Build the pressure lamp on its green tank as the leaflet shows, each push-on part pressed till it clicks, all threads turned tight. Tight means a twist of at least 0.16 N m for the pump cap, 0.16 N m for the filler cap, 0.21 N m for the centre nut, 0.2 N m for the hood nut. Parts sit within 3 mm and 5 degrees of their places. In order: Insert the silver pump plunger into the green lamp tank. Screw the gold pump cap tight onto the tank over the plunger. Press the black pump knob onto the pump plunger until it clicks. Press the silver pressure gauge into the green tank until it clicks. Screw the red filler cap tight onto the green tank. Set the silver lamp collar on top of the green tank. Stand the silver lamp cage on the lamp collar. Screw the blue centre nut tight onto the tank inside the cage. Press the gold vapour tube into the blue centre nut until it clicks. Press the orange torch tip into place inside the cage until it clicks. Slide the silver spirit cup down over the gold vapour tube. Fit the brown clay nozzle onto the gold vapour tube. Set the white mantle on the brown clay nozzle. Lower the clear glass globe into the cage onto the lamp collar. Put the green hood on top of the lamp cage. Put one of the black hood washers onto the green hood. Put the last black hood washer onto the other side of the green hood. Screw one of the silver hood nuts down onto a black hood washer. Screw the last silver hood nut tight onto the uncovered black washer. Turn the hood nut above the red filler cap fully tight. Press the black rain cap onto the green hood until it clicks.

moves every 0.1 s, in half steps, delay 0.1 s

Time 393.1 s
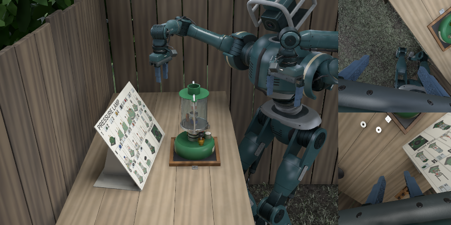C527 R484657646499600500438500422042e513613715 L593637543500600500446500584110e667589530

R437556560502536501500
R433560557502536501500e502522517
R432560553500534500500e500518510
R430562549500534500500e496520502
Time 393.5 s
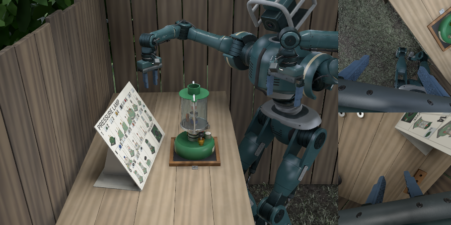C527 R471668657500600500421500439042e514618719 L593637543500600500446500584110e667589530

R429564547500532500500e492520494
R428564545502534501500
R428564545500534503500
R428564545500532503500
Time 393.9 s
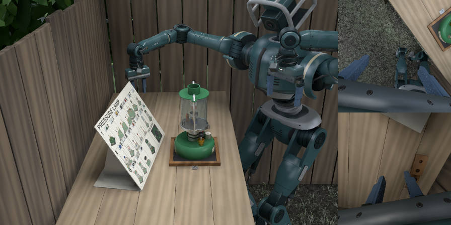C527 R456682667500600501408500461042e512622717 L593637543500600500446500584110e667589530

R428564545499532502500
R429564544500532500500
R433562542502532501500
R438558535500528503500
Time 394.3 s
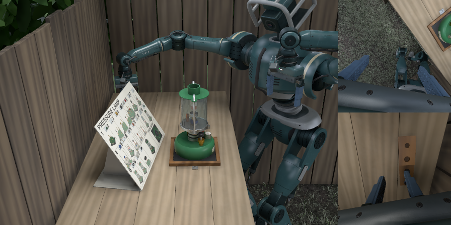C527 R440696677501600501401501484042e508628710 L593637543500600500446500584110e667589530

R456554524499520502500
R478548509499510502500
R492532501
hold
